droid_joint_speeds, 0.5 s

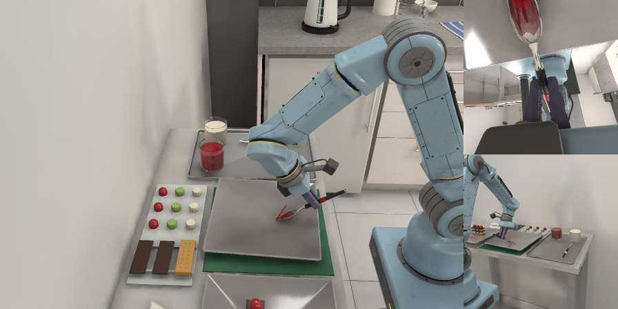R joints -3 21 -6 118 -26 93 -29, 366 -9 77, -59 3 -81, -5 -100 0, 9. Torso joints 434. Camera 507 718 728, 6 -81 -58, -100 -6 -2

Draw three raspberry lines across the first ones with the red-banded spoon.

[-0.05, 0.03, 0.03, -0.05, 0.03, 0.03, 0.05, 0.99, 0.000]
